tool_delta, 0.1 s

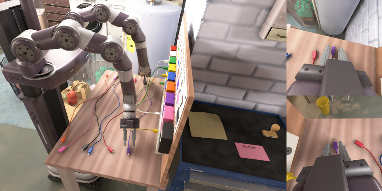R -9 716 500, 5 71 -71, -100 0 -7, 30. L 72 715 1130, 8 71 70, 99 0 -12, 30. Base. Camera 769, 5 63 77, 100 -8 0

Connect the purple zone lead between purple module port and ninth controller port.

R486503515500500500500 L486500516502500497500 B500500500
